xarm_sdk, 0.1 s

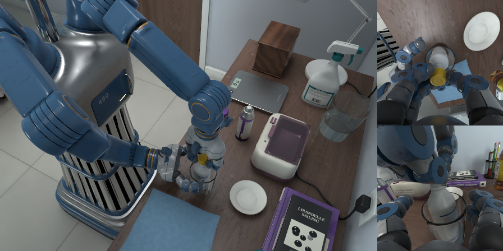R 554 -101 900, 95 30 -3, 28 -93 -24, 91, tips 0 -57 116, 15 56 118, -15 56 117. L 568 -102 961, 0 -1 -100, 96 -27 0, 16, tips 0 20 115, 16 -18 117, -16 -19 117. Camera 720 -500 1631, -28 56 -78, 88 47 1
right.set_servo_cartesian([554.1, -101.3, 900.4, -98.0, -75.7, -64.7])
right.set_gripper_position(672)
right.move_thumb(0.0, -57.3, 115.8)
right.move_index(15.4, 55.6, 117.5)
right.move_middle(-15.2, 56.2, 117.2)
left.set_servo_cartesian([568.0, -102.0, 960.9, 179.8, 0.3, 74.5])
left.set_gripper_position(116)
left.move_thumb(0.0, 20.0, 115.4)
left.move_index(15.6, -17.8, 116.6)
left.move_middle(-15.8, -18.7, 117.3)

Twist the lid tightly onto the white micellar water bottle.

right.set_servo_cartesian([554.4, -101.2, 900.2, -98.1, -75.6, -64.5])
right.set_gripper_position(668)
right.move_thumb(0.0, -57.9, 115.6)
right.move_index(15.6, 55.9, 117.5)
right.move_middle(-15.1, 55.1, 117.3)
left.set_servo_cartesian([567.9, -101.2, 957.4, 179.9, 0.4, 74.5])
left.set_gripper_position(8)
left.move_thumb(0.0, 16.3, 113.7)
left.move_index(11.5, -16.3, 116.4)
left.move_middle(-10.8, -14.0, 114.9)
